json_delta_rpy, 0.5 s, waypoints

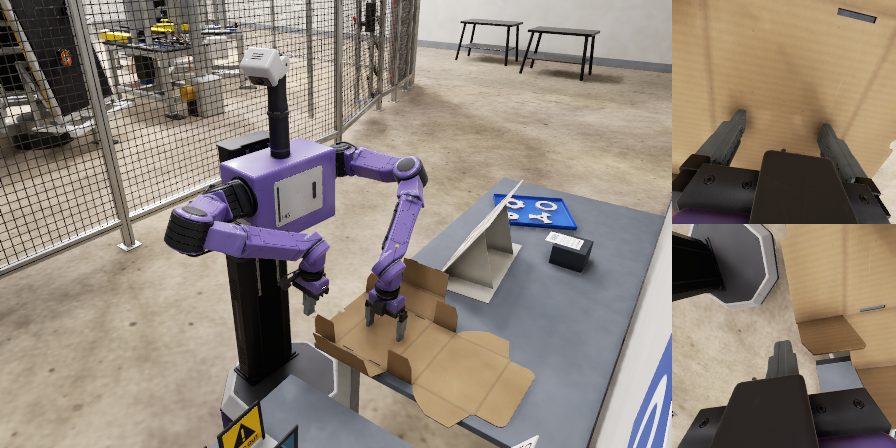R 329 -162 859, -9 -1 -100, 100 5 -9, 0. L 492 -16 795, 0 0 -100, -100 -8 0, 93. Base. Camera 1141 -919 1733, -60 64 -47, 73 68 0

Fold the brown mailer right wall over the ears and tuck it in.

{"right": {"position": {"x": 1.7, "y": 1.0, "z": -15.8}, "rotation": {"roll": 0.5, "pitch": -1.7, "yaw": 2.0}}, "left": {"position": {"x": 0.1, "y": -0.1, "z": -7.6}, "rotation": {"roll": 0.0, "pitch": 0.0, "yaw": -0.4}, "grip": 1.00}, "base": {"forward": 0.1, "left": 0.0, "turn_left": 0.0}}
